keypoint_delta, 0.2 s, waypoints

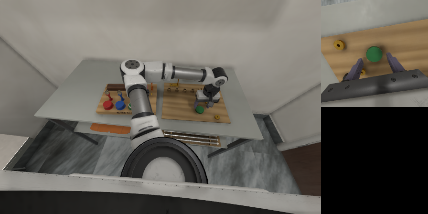R 252 541 371, 0 100 -1, -100 0 1, 68. Base. Head 4 56. Camera 597, 0 83 56, 100 0 0

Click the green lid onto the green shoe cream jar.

R499502500502499500502500500 B500500500
